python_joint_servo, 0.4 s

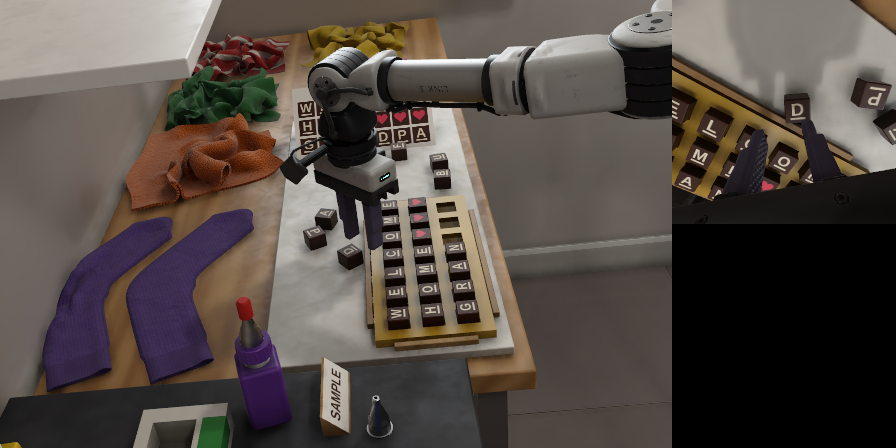R joints -72 88 97 92 93 84 104, 728 245 61, -1 0 -100, 83 -56 -1, 34. Torso joints 688. Camera 485 1137 671, 25 -81 -54, -97 -22 -12
arm.servo_j([-1.265, 1.532, 1.695, 1.607, 1.616, 1.458, 1.818])
arm.gripper.move(0.034)
torso.move(0.688)

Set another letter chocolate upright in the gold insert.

arm.servo_j([-1.211, 1.522, 1.701, 1.527, 1.622, 1.440, 1.990])
